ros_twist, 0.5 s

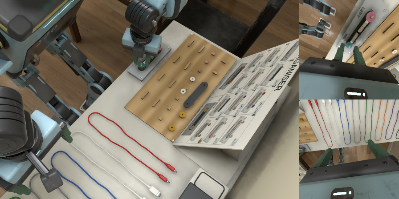R 425 -345 271, 0 1 -100, 0 -100 -1, 110. L 362 91 48, -1 -1 -100, 96 28 -1, 29. Base. Camera 660 -363 813, -23 40 -89, 84 53 2

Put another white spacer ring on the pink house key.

right_twist: {linear: {x: 0.000, y: 0.000, z: 0.000}, angular: {x: 0.00, y: 0.00, z: 0.00}}
right_gripper: {position: 0.110}
left_twist: {linear: {x: 0.148, y: 0.048, z: 0.027}, angular: {x: 0.00, y: 0.00, z: 0.68}}
left_gripper: {position: 0.025}
cmd_vel: {linear: {x: 0.000, y: 0.000}, angular: {z: 0.000}}
